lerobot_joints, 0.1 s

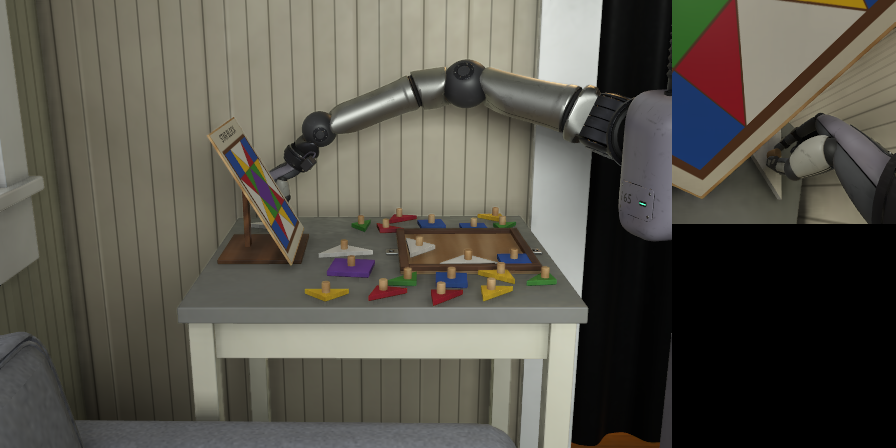R joints 116 44 23 51 -54 -33 19, 635 -455 24, 0 0 -100, 91 -41 0, 2, tips 12 28 104, 13 49 106, 5 36 61, -9 34 54. Torso joints 604. Base. Camera 799 1001 406, -19 -95 -27, -98 20 -2
{"j1.pos": 115.6, "j2.pos": 43.6, "j3.pos": 23.3, "j4.pos": 50.8, "j5.pos": -54.2, "j6.pos": -33.2, "j7.pos": 18.6, "grip.pos": 3, "thumb_x.pos": 12.5, "thumb_y.pos": 28.0, "thumb_z.pos": 104.5, "index_x.pos": 13.2, "index_y.pos": 48.8, "index_z.pos": 105.6, "middle_x.pos": 5.4, "middle_y.pos": 36.4, "middle_z.pos": 60.9, "ring_x.pos": -8.6, "ring_y.pos": 33.6, "ring_z.pos": 53.7, "t1.pos": 604.4, "forward.pos": 0.0, "left.pos": 0.0, "turn_left.pos": 0.0}

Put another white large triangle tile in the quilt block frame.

{"j1.pos": 115.6, "j2.pos": 43.6, "j3.pos": 23.3, "j4.pos": 50.8, "j5.pos": -54.2, "j6.pos": -33.3, "j7.pos": 18.6, "grip.pos": 0, "thumb_x.pos": 13.3, "thumb_y.pos": 36.4, "thumb_z.pos": 102.1, "index_x.pos": 14.2, "index_y.pos": 39.7, "index_z.pos": 102.3, "middle_x.pos": 5.4, "middle_y.pos": 36.4, "middle_z.pos": 58.0, "ring_x.pos": -8.6, "ring_y.pos": 33.5, "ring_z.pos": 52.0, "t1.pos": 604.3, "forward.pos": 0.0, "left.pos": 0.1, "turn_left.pos": 0.0}
